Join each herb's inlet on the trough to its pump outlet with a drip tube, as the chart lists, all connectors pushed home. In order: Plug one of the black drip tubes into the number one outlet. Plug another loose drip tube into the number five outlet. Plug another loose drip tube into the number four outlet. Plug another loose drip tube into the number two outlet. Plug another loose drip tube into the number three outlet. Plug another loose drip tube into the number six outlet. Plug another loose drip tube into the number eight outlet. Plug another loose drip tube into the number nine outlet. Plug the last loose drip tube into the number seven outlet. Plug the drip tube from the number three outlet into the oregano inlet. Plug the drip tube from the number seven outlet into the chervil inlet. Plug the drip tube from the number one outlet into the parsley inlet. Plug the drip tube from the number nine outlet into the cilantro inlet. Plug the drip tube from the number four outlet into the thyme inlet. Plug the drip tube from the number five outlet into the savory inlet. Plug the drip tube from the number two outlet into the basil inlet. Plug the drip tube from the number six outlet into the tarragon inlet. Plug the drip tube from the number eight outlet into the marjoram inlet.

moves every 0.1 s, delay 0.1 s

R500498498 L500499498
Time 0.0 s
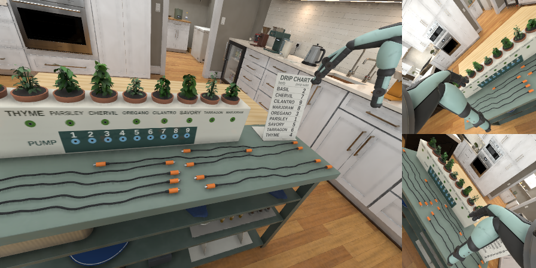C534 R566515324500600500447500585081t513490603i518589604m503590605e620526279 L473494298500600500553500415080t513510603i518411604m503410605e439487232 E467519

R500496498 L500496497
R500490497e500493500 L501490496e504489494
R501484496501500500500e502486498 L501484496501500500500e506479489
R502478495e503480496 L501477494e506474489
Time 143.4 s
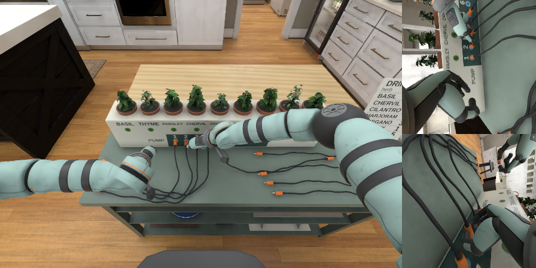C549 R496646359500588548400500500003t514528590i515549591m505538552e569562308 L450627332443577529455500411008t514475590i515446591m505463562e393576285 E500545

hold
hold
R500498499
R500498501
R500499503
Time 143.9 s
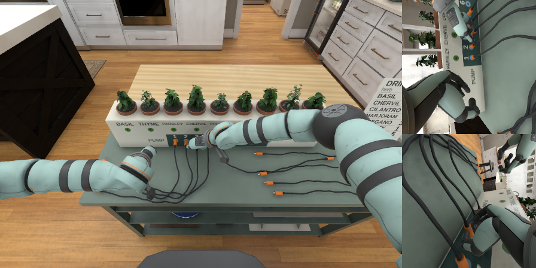C549 R496645359499588548400500500003t514528590i515549591m505538552e568561308 L450627332443577529455500411008t514475590i515446591m505463562e393576285 E500545

R500499503
R501498503
R501498503500499500500
R499499501500496500500
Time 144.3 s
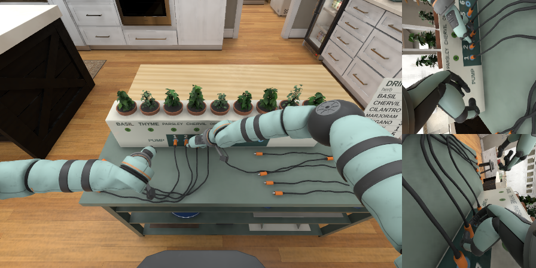C549 R496646361499588548400500499003t514528590i515549591m505538552e563558309 L450627332443577529455500411008t514475590i515446591m505463562e393576285 E500545

R500499501500495500500t501509497i502492496m500500501
R501497501500496499500t501511496i502490495
R501497501t501513494i503488493
Rt500514493i502487492
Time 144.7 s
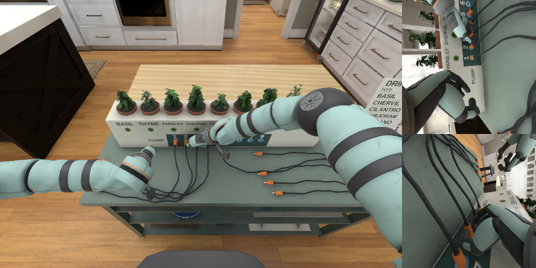C549 R496646362497588548400500493003t516528590i516549591m505538553e556553310 L450627332443577529455500411008t514475590i515446591m505463562e393576285 E500545

Rt500516492i503485491
Rt501517491i504484490
R501499500500499500500
R502498501500498500500
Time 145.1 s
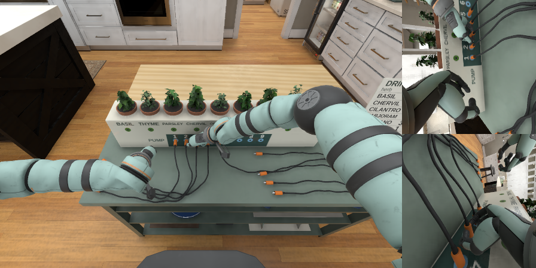C549 R496646362497588548400500493002t516529590i515549591m505538553e555552310 L450627332443577529455500411008t514475590i515446591m505463562e393576285 E500545

R502498502500496500500i504484489
R501498504500495500500e489500499
R501498505500495500500
R502499505500496500500
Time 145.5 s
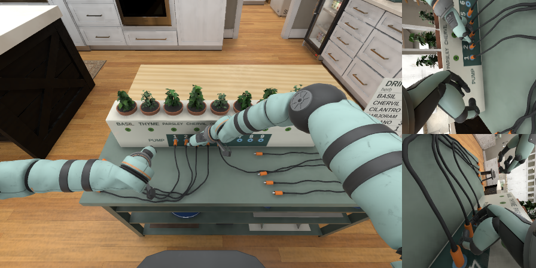C549 R496646363494588548401500488002t517529590i515549591m505538553e553552310 L450627332443577529455500411008t514475590i515446591m505463562e393576286 E500545

R502499506
R502498506500499500500
R502498506500499500500e498504500
hold
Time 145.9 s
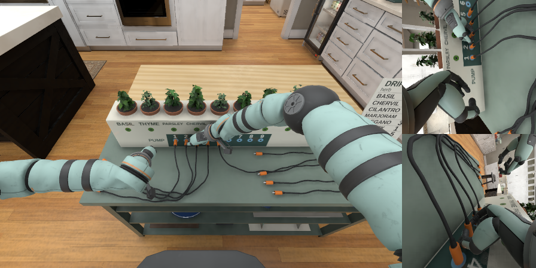C549 R496646365492588547401500483002t518530589i515549591m505538553e551553310 L450627333443577529455500411008t514475590i515446591m505463562e393576286 E500545

Rt498516492
hold
Rt499512494i503487492
R501498500t499504498i501495498
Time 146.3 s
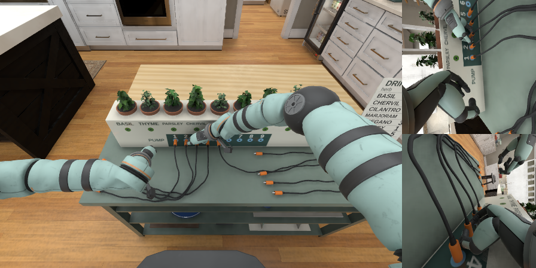C549 R496646364492588547402500483002t518530589i515549591m505538553e551553310 L450627332443577529455500411008t514475590i515446591m505463562e393576286 E500545

R501498498t500499500i500500501
Rt500499500i500501500
R502497498t500499500i500502500
R502491492t500498500i500502499e511494501
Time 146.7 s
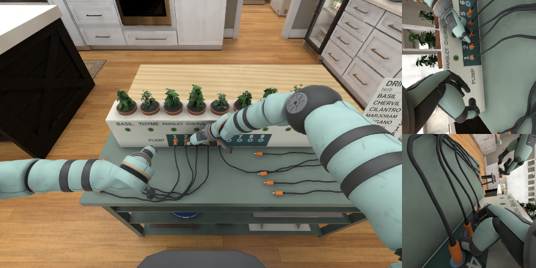C549 R496645364492588547401500483005t518527590i515551592m505538553e552552310 L450627332443577529455500411008t514475590i515446591m505463562e393576285 E500545

R501483484
R501473477i500501499
R501466472t498500500i499502500m500499504
R501463470t497499501m500500505
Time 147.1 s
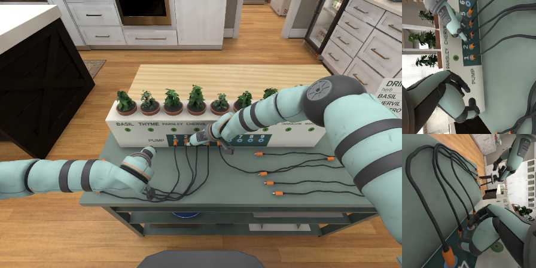C549 R496637357492588547401500483007t518526590i515552591m505538553e564543310 L450627332443577529455500411008t514475590i515446591m505463562e393576285 E500545

R501463470m500500505
R501463471i500501501m500500505
R500465472m500499504
R500477478m500499504
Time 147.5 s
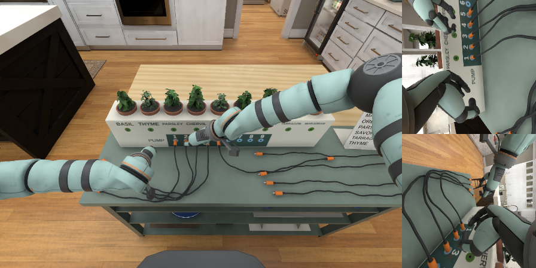C549 R496621345492588548401500483009t515525591i515554591m505538559e576535308 L450627332443577529455500411008t514475590i515446591m505463562e392576285 E500545

R500490485
R500497492
hold
hold
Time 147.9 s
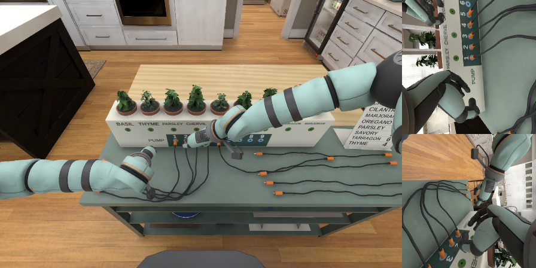C549 R496617340492588547401500483008t515525591i515554592m505537562e578534307 L450627332443577529455500411008t514475590i515446591m505463562e393576285 E500545

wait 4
R501499499
hold
hold
R501498499
hold
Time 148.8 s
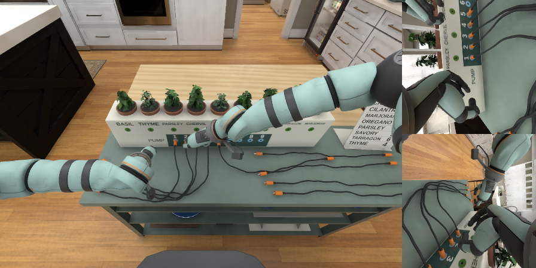C549 R496617340492588547401500483008t515525591i515554592m505537562e578534307 L450627332443577529455500411008t514475590i515446591m505463562e393576285 E500545

B500497500
B500489500
B500478500
B500467500
